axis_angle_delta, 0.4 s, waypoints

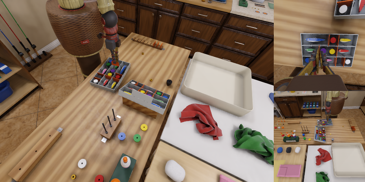R 462 140 104, 0 1 -100, 74 -67 -1, 2. Base. Camera 1139 -46 707, -52 29 -81, 43 90 5

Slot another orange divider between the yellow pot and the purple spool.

position: 2.2 -4.2 -1.7; rotation: -0.14 -0.05 -0.99 3.7; gripper: 0.0
base: 0.0 0.0 0.0
